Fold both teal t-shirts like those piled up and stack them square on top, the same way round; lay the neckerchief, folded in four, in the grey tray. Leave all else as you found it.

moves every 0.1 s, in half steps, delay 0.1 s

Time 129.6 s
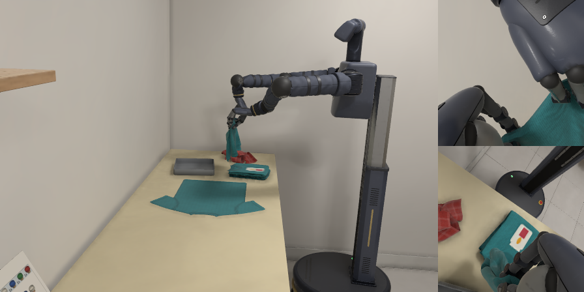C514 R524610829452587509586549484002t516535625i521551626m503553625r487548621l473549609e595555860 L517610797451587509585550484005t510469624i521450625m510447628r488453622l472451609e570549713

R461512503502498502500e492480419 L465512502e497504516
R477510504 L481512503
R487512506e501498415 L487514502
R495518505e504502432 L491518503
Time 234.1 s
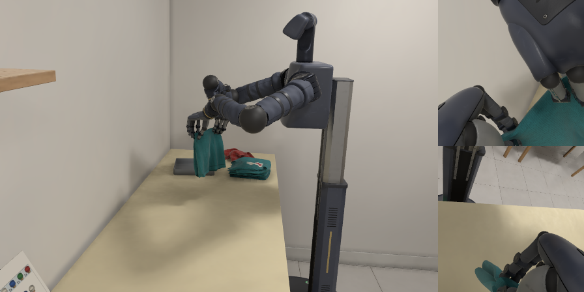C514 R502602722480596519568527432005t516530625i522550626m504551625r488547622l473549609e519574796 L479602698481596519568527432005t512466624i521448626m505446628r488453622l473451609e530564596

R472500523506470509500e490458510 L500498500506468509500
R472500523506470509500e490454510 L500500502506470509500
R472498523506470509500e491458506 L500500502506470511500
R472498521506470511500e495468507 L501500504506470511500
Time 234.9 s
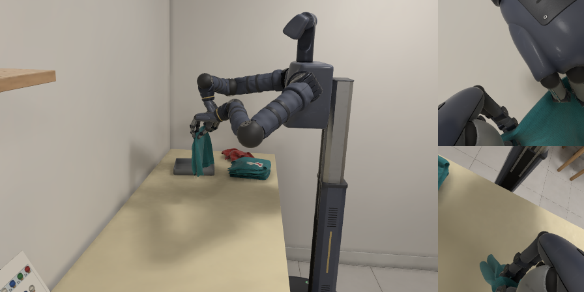C514 R489601731460591514586542471005t517530625i522550626m504550624r488547622l473549609e515560798 L478601699460591514586542471004t510466624i521448626m505445628r488453622l473451609e529579604

R477500514503478509500e500472512 L503500507503476509500
R480498513503480509500e500476510 L503500507501480508500t508468487
R482498511501482508500 L503502507499482506500
R484500509501484506500 L501500506499484506500
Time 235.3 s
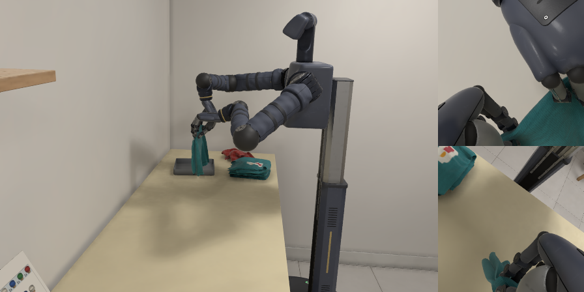C514 R484601734452588508586548486005t517530625i522550626m504550624r488547622l473549609e515555800 L479601701453588508587548486004t510466624i521448626m506445628r488453622l473451609e526584612

hold
hold
R500498500500500500500
L502500498
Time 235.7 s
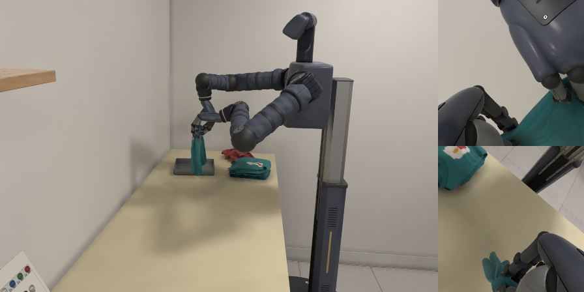C514 R482601734450587506586550491005t518530625i522550626m504550624r488547622l473549609e515555800 L478601701451587505586550490004t510466624i521448626m506445628r488453622l473451609e525586616

hold
hold
B500500504
B500500512
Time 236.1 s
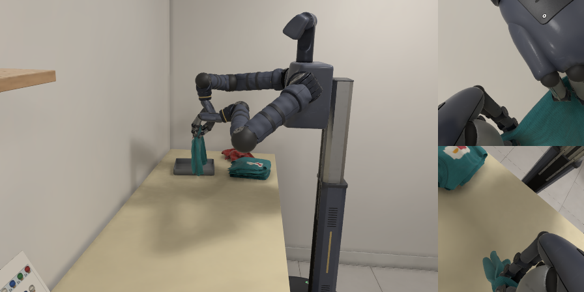C514 R482601734450587505586550491005t518530625i522550626m504550624r488547622l473549609e515555801 L479601701451587505586550490004t510466624i521448626m506445628r488453622l473451609e525586616

B500500523
R501500496 L501500496 B500500535
L501500494502498500500 B500500545
R501500496 B500500554
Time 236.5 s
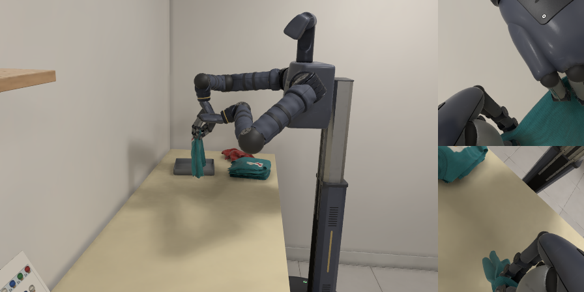C514 R480601725450587501587550498005t518530625i522550626m504550624r488547622l473549609e510555795 L480601691450587501587550497004t510466624i521448626m506445628r488453622l473451609e531586611

B500500561
R500498498 B500500567
B500500572
B500500576
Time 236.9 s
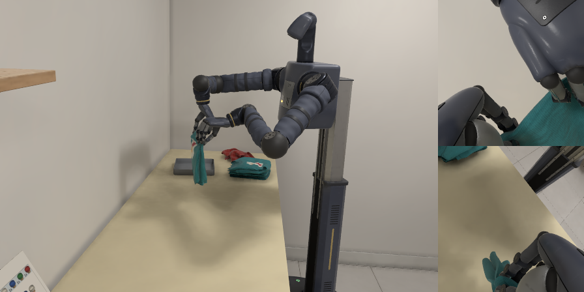C514 R480601700451587492586550514004t518531625i522550626m504550624r488547622l473549609e496555776 L486601668451587492585550515004t509466624i521449626m506445628r488453622l473451609e550587600

B500500579
L502498498 B500500579
L502498498 B500500578
B500500576
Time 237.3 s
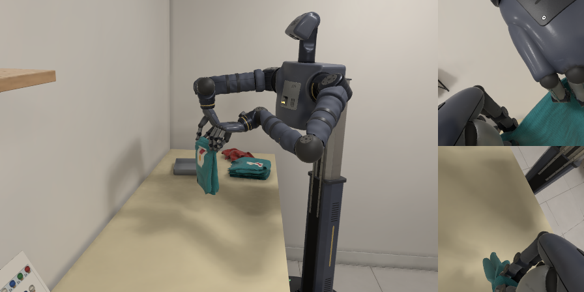C514 R486601671454587481580550534004t519531625i522550626m504550624r488547622l473549609e484555748 L499601640454587480580550535004t508466624i521449626m506445628r488453622l473451609e578587590

B500500572
B500500565
B500500558
L500500502 B500500550
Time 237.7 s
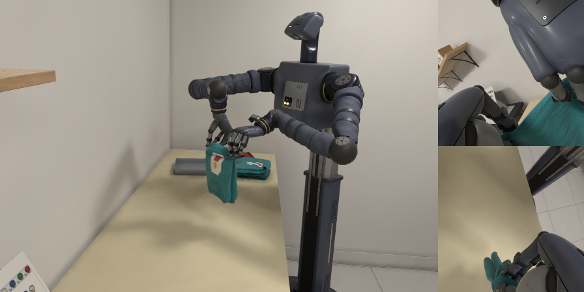C514 R497601647459587472571550550004t519531625i522550626m504550624r488547622l473549609e479555721 L517601620459587471570550551004t508466624i521449626m506445628r488453622l473451609e605587587

R499500504 B500500541
B500500531
R497500504 L498500502 B500500520
B500500509
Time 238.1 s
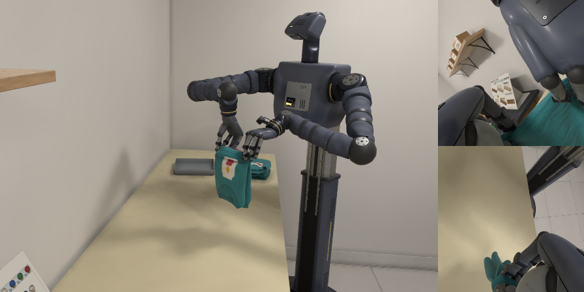C514 R505601635463587467564550558004t519531625i522550626m504550624r488547622l473549609e478555705 L528601610463587467564550558004t507466624i521450626m506445628r488453622l473451609e620587588

R495500503 B496500501
B488500499
L501498504 B478500499
B468500500
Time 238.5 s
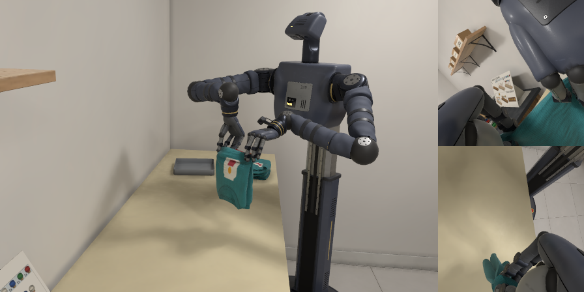C514 R507602636463587467564549559004t519531625i522550626m504550624r488547622l473549609e480555705 L529602612464587467564549559004t507466624i521450626m506445628r488452622l473451609e624587590

R509494508 B459500500
B452500500
B445500500
B440500500
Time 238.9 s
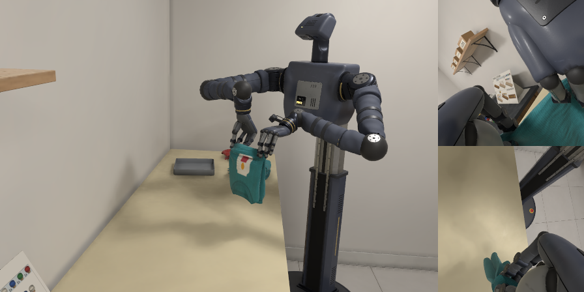C514 R521601650463587467564550558004t519531625i522550626m504550624r488547622l473549609e492555717 L543601625463587466564550559003t507466624i521450626m506445628r488452622l473451609e635587602

B436500499
B433500499
B431500500
B432500500
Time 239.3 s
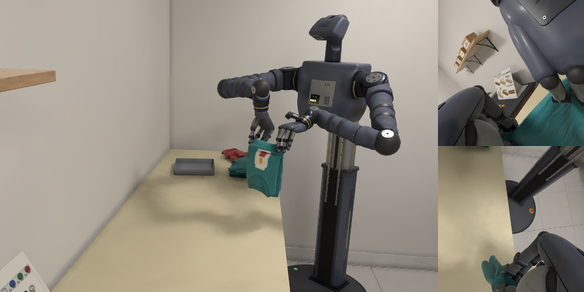C514 R541601670463587467564550558004t519531625i522550626m504550624r488547622l473549609e511555737 L563601646463587466564550559003t507466624i521450626m506445628r488452622l473451609e655587621

B435500500
B438500500
L498502498500502500500 B443500500
B449500500
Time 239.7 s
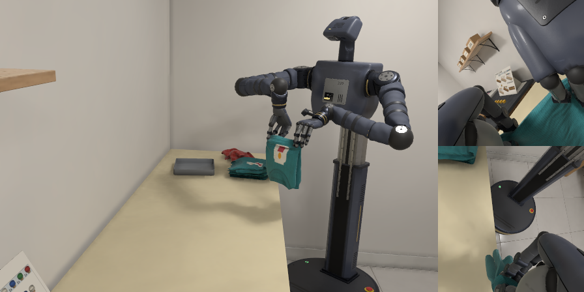C514 R561601691463587467564550558004t519531625i522550626m504550624r488547622l473549609e531555757 L583601666463587466564550559003t507466624i521450626m506445628r488452622l473451609e675587642

L500500498500500500500 B456500500
B465500499
B474500499
B484500500
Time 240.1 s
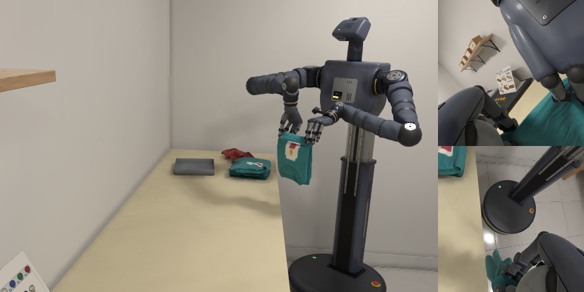C514 R574601704463586466564550558004t519531625i522550626m504550624r488547622l473549609e545555771 L597601679463586466564550558003t507466624i521450626m506445628r488452622l473451609e689587655

B493500500
B499500495
B501500486
B501500475
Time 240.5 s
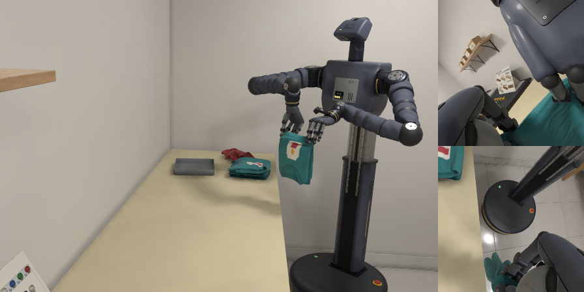C514 R575601706462587467565550558004t519531625i522550626m504550624r488547622l473549609e548555775 L597601681463587467565550558003t507466624i521450626m506445628r488452622l473451609e692587658

R497498506 L499500504 B500500465
L499498506 B500500456
B500500448
B500500441
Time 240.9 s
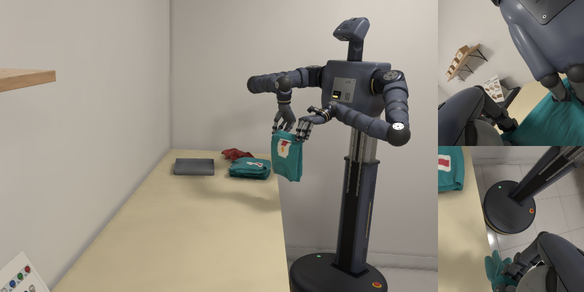C514 R567601718459587472571550550004t519531625i522550626m504550624r488547622l473549609e548555787 L586601691459587471571550550004t508466624i521450626m506445628r488453622l473451609e679587657

B500500435
R500500502 L500500500 B500500429
B500500425
B500500422
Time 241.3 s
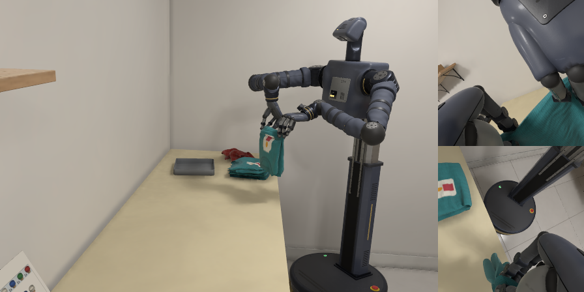C514 R556601741454587481580550535004t518531625i522550626m504550624r488547622l473549609e552555812 L569601710454587480579550535004t508466624i521450626m506445628r488453622l473451609e655587659

B500500420
B500500419
L502500500 B500500421
Lt509467486 B500500423
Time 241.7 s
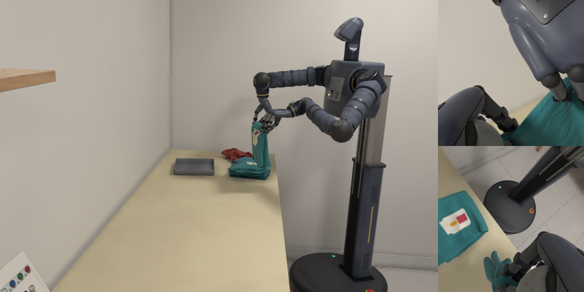C514 R550601771451587492586550514004t517531625i522550626m504550624r488547622l473549609e563555840 L556601738451587492585550515004t509466624i521449626m506445628r488453622l473451609e626587667

B500500426
B500500431
B500500437
B500500444
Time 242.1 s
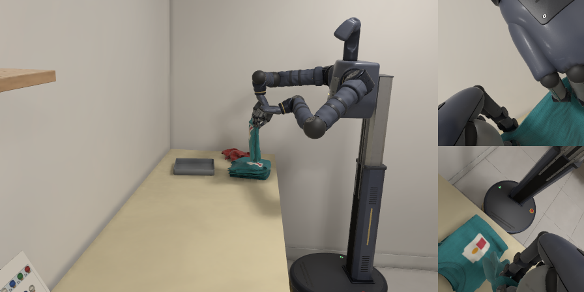C514 R551601798450587503587550495004t517531625i522550626m504550624r488547622l473549609e579555864 L549601765450587502587550496004t509466624i521449626m506445628r488453622l473451609e602587681

B500500452
B500500461
R500500498 L501498496 B500500470
B500500480
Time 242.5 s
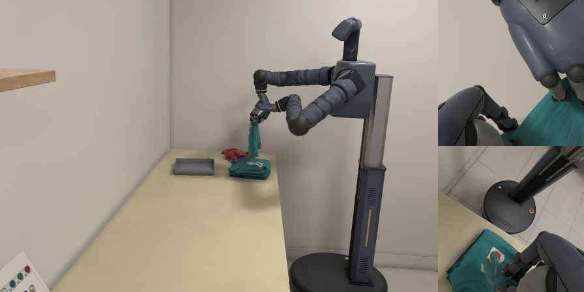C514 R555601815451587510585550484004t516531625i522550626m504551624r488547622l473549609e592555877 L548601783451587509585550484004t510466624i521449626m505445628r488453622l473451609e588587693

B500500490
R499498496 L501500496
hold
L500500498
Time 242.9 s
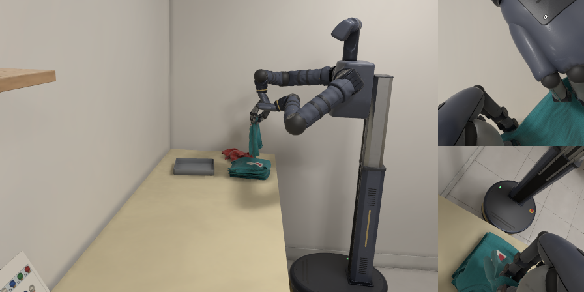C514 R556601818451587511585550481004t516531625i522550626m504551624r488547622l473549609e596555880 L548601786451587511585550481004t510466624i521449626m505445628r488453622l473451609e585587696

hold
R502500502
hold
hold
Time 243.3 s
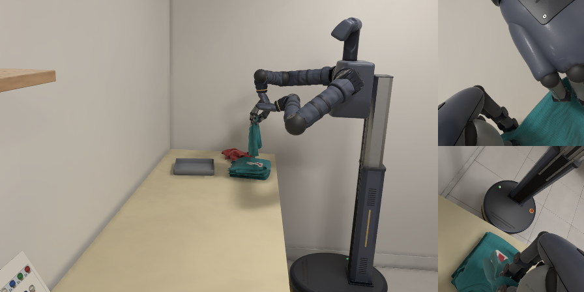C514 R556601818451587511585550481004t516531625i522550626m504551624r488547622l473549609e596555880 L548601785451587511585550482004t510466624i521449626m505445628r488453622l473451609e585587696

hold
hold
hold
hold
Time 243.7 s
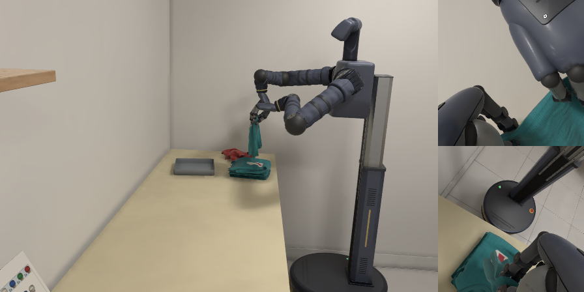C514 R556601818451587511585550481004t516531625i522550626m504551624r488547622l473549609e596555880 L548601785451587511585550482004t510466624i521449626m505445628r488453622l473451609e585587696

hold
hold
hold
hold
